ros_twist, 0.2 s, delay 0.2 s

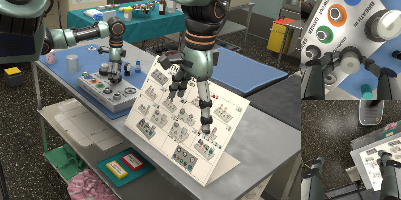R 410 -384 364, 0 0 -100, 0 100 0, 126, tips 0 -75 146, 12 74 147, -12 74 147. L 439 360 77, 0 -1 -100, 54 84 -1, 46, tips 0 32 145, 12 -32 147, -12 -30 146. Base. Camera 99 -913 736, 32 80 -51, 94 -34 6

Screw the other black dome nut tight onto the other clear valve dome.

right_twist: {linear: {x: 0.001, y: -0.002, z: -0.001}, angular: {x: 0.00, y: 0.00, z: 0.00}}
right_gripper: {position: 0.126}
right_thumb: {thumb_x: 0.000, thumb_y: 0.000, thumb_z: 0.000}
right_index: {index_x: 0.000, index_y: 0.000, index_z: 0.000}
right_middle: {middle_x: 0.000, middle_y: 0.000, middle_z: 0.000}
left_twist: {linear: {x: 0.000, y: -0.002, z: 0.001}, angular: {x: -0.01, y: 0.00, z: -0.28}}
left_gripper: {position: 0.031}
left_thumb: {thumb_x: 0.000, thumb_y: 0.000, thumb_z: 0.000}
left_index: {index_x: 0.000, index_y: 0.000, index_z: 0.000}
left_middle: {middle_x: 0.000, middle_y: 0.000, middle_z: 0.000}
cmd_vel: {linear: {x: 0.000, y: 0.000}, angular: {z: 0.00}}
